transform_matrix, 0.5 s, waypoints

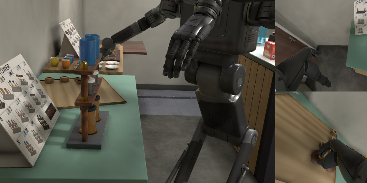R 93 -708 37, 0 0 -100, 88 -48 0, 9, tips 15 34 124, 24 58 126, 6 57 126, -10 40 65, -21 39 58. L 509 199 345, 0 0 -100, -100 0 0, 96, tips 15 12 123, 21 -106 124, 4 -106 125, -13 -107 122, -28 -104 102. Base. Camera 1139 632 528, -70 -65 -31, -69 72 4
right matrix: 0.476 0.880 -0.001 0.093 0.880 -0.476 0.001 -0.708 0.001 -0.002 -1.000 0.037; gripper: 0.009; thumb: 0.015 0.034 0.124; index: 0.024 0.058 0.126; middle: 0.006 0.057 0.126; ring: -0.010 0.040 0.065; little: -0.021 0.039 0.058
left matrix: 0.001 -1.000 0.002 0.509 -1.000 -0.001 0.000 0.199 0.000 -0.002 -1.000 0.345; gripper: 0.096; thumb: 0.015 0.012 0.123; index: 0.021 -0.106 0.124; middle: 0.004 -0.106 0.125; ring: -0.013 -0.107 0.122; little: -0.028 -0.104 0.102
base: 0.000 0.000 0.000

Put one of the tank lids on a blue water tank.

right matrix: 0.468 0.883 0.000 0.096 0.883 -0.468 0.001 -0.705 0.001 -0.001 -1.000 0.065; gripper: 0.000; thumb: 0.016 0.044 0.122; index: 0.023 0.052 0.124; middle: 0.006 0.051 0.123; ring: -0.010 0.040 0.059; little: -0.021 0.039 0.054
left matrix: 0.001 -1.000 0.000 0.509 -1.000 -0.001 0.000 0.199 0.000 0.000 -1.000 0.345
